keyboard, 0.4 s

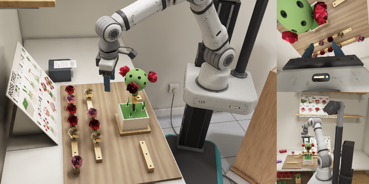R -60 609 928, 4 99 9, -15 10 -98, 63. Base. Camera 870, 5 57 82, 100 -8 0

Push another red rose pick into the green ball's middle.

> a33 f67 s9 k7 e11 l9
